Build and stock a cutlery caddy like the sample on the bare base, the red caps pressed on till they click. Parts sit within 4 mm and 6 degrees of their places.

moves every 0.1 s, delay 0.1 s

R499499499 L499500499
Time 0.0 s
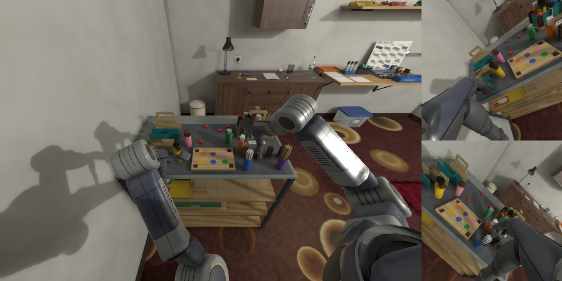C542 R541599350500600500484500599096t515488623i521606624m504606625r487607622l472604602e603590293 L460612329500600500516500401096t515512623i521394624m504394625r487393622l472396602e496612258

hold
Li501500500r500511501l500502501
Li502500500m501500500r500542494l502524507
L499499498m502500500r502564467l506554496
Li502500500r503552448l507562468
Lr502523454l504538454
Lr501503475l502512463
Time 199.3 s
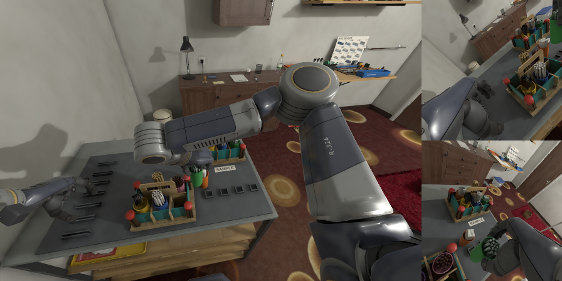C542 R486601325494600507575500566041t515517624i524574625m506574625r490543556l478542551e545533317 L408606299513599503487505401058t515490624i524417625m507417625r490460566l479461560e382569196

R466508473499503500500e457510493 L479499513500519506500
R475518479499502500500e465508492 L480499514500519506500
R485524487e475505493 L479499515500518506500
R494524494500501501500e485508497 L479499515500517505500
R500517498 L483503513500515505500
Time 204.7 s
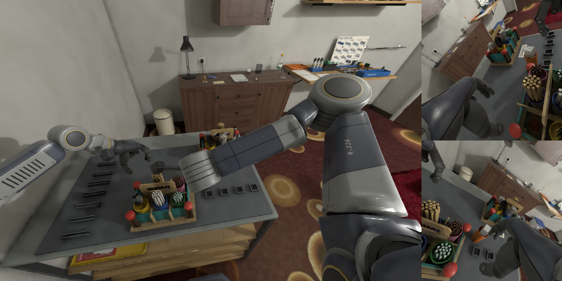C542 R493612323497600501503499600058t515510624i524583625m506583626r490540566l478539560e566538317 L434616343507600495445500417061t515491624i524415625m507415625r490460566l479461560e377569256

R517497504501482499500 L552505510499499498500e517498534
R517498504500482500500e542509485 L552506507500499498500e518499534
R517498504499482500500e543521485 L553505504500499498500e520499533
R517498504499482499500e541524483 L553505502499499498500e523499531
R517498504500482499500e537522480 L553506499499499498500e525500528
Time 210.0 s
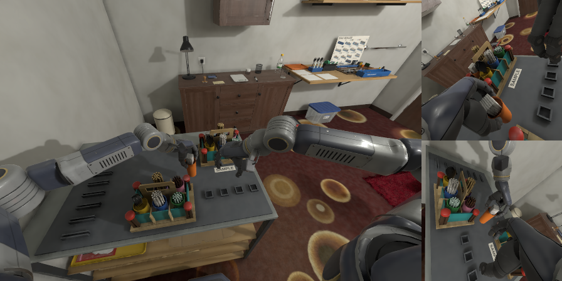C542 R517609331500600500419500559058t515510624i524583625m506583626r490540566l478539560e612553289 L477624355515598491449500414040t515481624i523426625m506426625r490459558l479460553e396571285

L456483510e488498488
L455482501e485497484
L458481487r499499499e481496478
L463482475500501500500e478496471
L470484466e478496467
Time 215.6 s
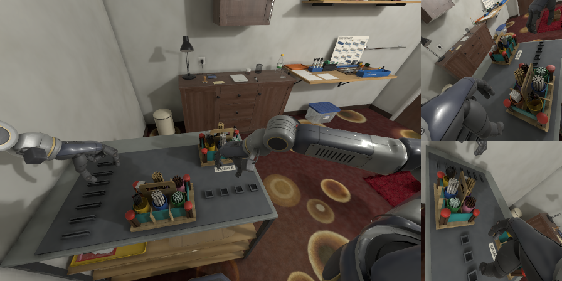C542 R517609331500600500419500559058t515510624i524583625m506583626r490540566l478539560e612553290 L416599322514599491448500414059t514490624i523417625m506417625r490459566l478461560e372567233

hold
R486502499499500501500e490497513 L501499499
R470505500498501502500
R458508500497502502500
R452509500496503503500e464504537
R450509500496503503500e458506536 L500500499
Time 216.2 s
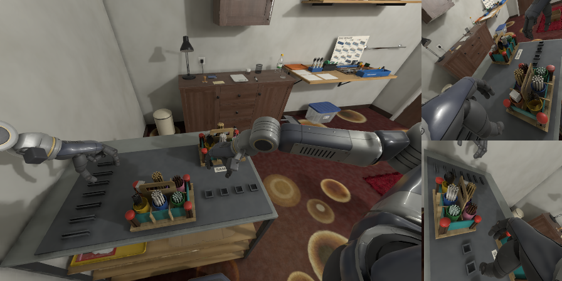C542 R505611332498600497420500560058t515510624i524583625m506583626r490540566l478539560e604553300 L416599323514599491448500414059t514490624i523417625m506417625r490459566l478461560e372567234

R450509500497502503500e457508532
R451509499497502503500e458508527
R452508500496503504500e456511523
R458507500497503504500e463510517
R468506500498502503500
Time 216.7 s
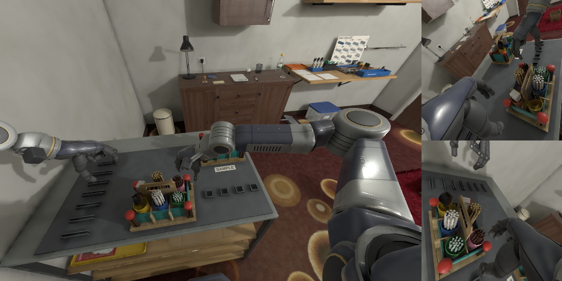C542 R478616332492599489423501564058t515510624i524583625m506583626r490540566l478539560e581556316 L416599322514599491448500414059t514490624i523417625m506417625r490459566l478461560e372566233

R483503499
hold
R502499499
hold
hold
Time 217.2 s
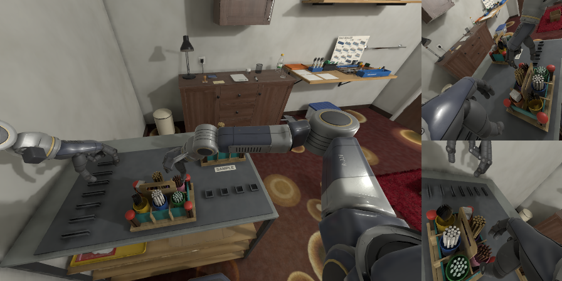C542 R468618332489599487424500565058t515510624i524583625m506583626r490540566l478539560e573558319 L416599322514599491448500414059t514490624i523417625m506417625r490459566l478461560e373566233

hold
hold
R502499500
hold
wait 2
R502509499
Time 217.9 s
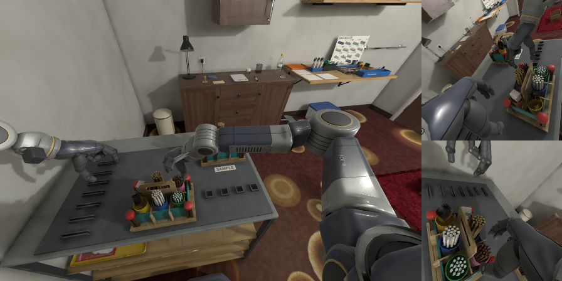C542 R469618332489599487424500565058t515510624i524583625m506583626r490540566l478539560e573558319 L416599322514599491448500414059t514490624i523417625m506417625r490459566l478461560e372566233

R502518499
R501523499499501500500
R501525499e496512501
R501523499
R501519499
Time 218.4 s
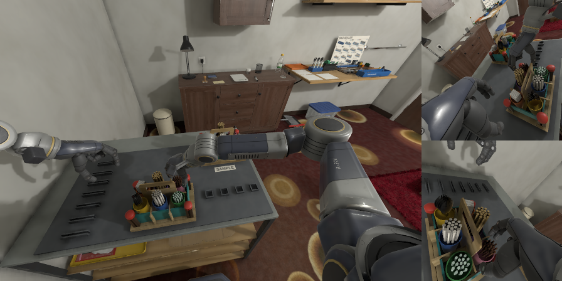C542 R469627332489598486425501566058t515510624i524583625m506583626r490540566l478539560e573563319 L416599322514599491448500414059t514490624i523417625m506417625r490459566l478461560e372566233

R501511498
hold
hold
hold
Rt500505500i500495500m500495500
R501500499
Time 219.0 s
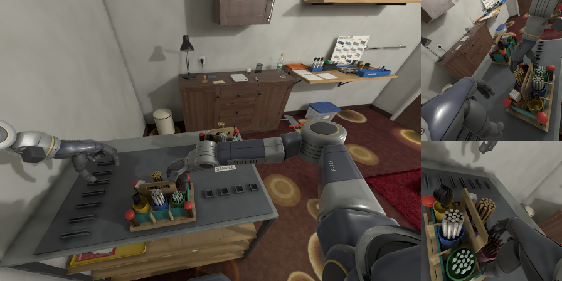C542 R469632332489598486425501566058t515510624i524583625m506583626r490540566l478539560e572566319 L416598322514599491448500414059t514490624i523417625m506417625r490459566l478461560e373566233

Ri500495500m500495500
Rt500504500i500495500m500495500
Rt500504500i500495500m500494500
Rt500504500i500495500m500495500
Rt500499500i500499500m500498500
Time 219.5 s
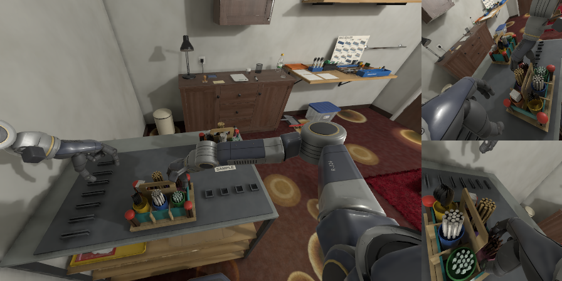C542 R469632332489598486425501566044t515516625i524575626m506575626r490540566l478539560e572566319 L416598322514599491448500414059t514490624i523417625m506417625r490459566l478461560e373566233

Rt501504499i499498499m500498499l501500499
Rt501509498i499497499m500497498r500500498l501501498
Rt501513498i499495499m500495498r500500497l501501497
hold
Ri500494499m500494499r500500497l501500497
R501498499t500511499r500500497
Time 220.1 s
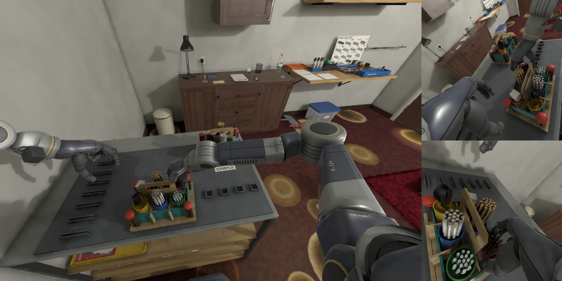C542 R469632332489598486425501566042t515517624i524574625m506574625r490540563l479540557e572566319 L416598322514599491448500414059t514490624i523417625m506417625r490459566l478461560e373566233

R501497499l500500498
R502497499r500500497l500500498
R502498497501500501500
Rr500501497l500501498
R501499497
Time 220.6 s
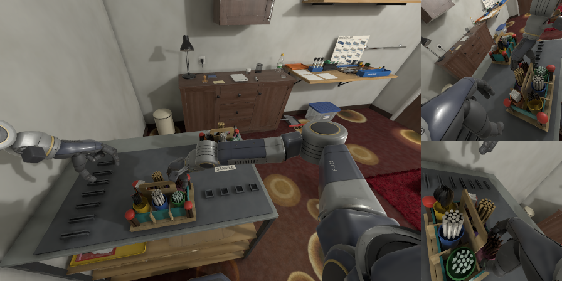C542 R469631331489598487425500566042t515517624i524574625m506574625r490540559l479540554e573566319 L416598322514599491448500414059t514490624i523417625m506417625r490459566l478461560e373566233

hold
Rr499501499l500501498
hold
R501501500
R502502500r500501499
R502502499
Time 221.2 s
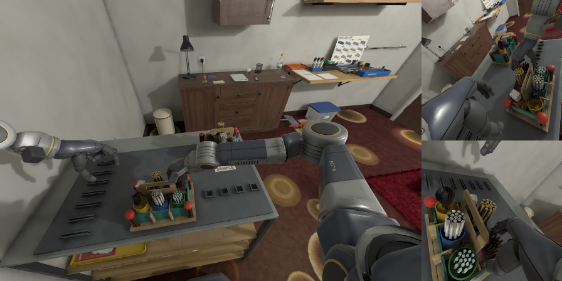C542 R469632331488598487425500566042t515517624i524574625m506574625r490542557l478541551e573567319 L416598322514599491448500414059t514490624i523417625m506417625r490459566l478461560e373566233

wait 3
Rt500506500i499497500m500497500
Rt500501500i500499500m500499500
Rt500499500i500502500m500502500
Rt500497500i500503500m500503500
Rt500496500i500504500m500504500
Rt500494500i500507500m500507500r500499502l500499501
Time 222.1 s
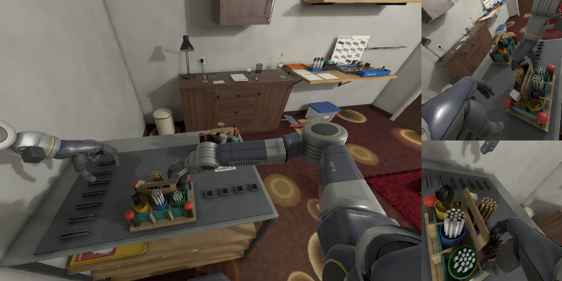C542 R469632331488598487425500566046t515515625i524576625m506576626r490542556l478541551e573567319 L416598322514599491448500414059t514490624i523417625m506417625r490459566l478461560e373566233

Rt500496500r500497503l500498505
Rr500499506l500499504
Rm500502500r500499504l500499503
Rr500500503l501500502
R501493499r500500502
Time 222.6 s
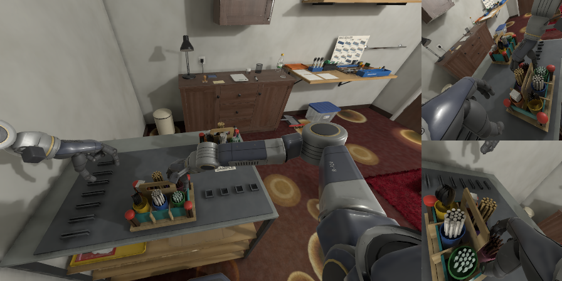C542 R469632331488598487425500566057t515510625i524583625m506583626r490540561l478540555e573567319 L416598322514599491448500414059t514490624i523417625m506417625r490459566l478461560e373566233

R501482499r500500502l501500502
R503470499r500500502e502480500
R506460500r500500502l500500502e506474498 Le500498500
R512456501r500500502l500500502e513475495
R519457501e517479492
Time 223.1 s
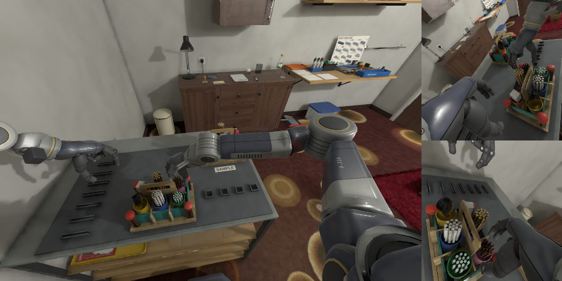C542 R470621331488599487425499566058t515510625i524583625m506583626r490540564l479539558e575560319 L416599322514599491448500414059t514490624i523417625m506417625r490459566l478461560e373567233

R527460503r500500501e524482488
R533465505e531485484
R533473504500499500500
R527482503
R518490502
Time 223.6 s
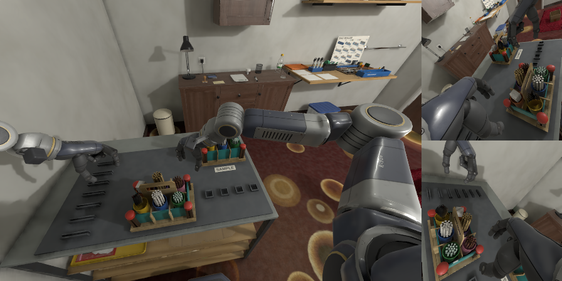C542 R484601334488599488424499565058t515510625i524583625m506583626r490540566l479539559e589551311 L416599322514599491448500414059t514490624i523417625m506417625r490459566l478461560e372567233

R508496501
hold
hold
hold
hold
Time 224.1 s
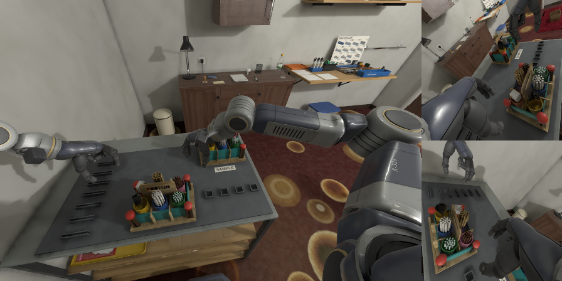C542 R489599334488598487424499565058t515510625i524583625m506583626r490540566l479539559e592551309 L416599322514599491448500414059t514490624i523417625m506417625r490459566l478461560e372567233

hold
hold
hold
hold
hold
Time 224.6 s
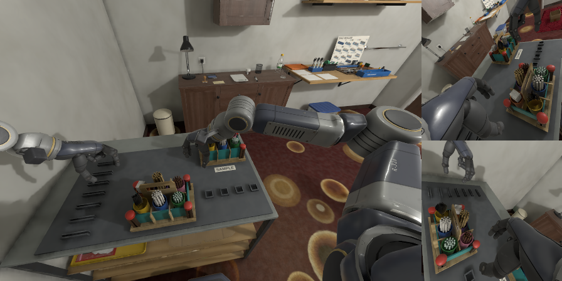C542 R489599334488599487424500565058t515510625i524583625m506583626r490540566l479539559e592551309 L416599322514599491448500414059t514490624i523417625m506417625r490459566l478461560e372567233

hold
hold
hold
hold
hold
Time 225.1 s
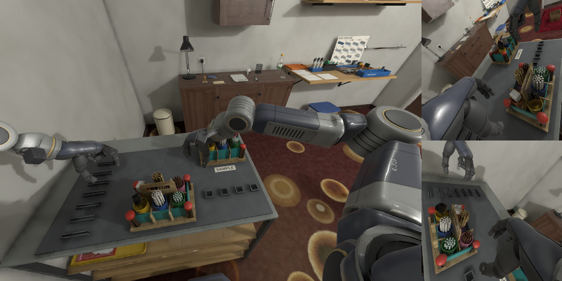C542 R489599334488599487424500565058t515510625i524583625m506583626r490540566l479539559e592551309 L416599322514599491448500414059t514490624i523417625m506417625r490459566l478461560e372567233

done
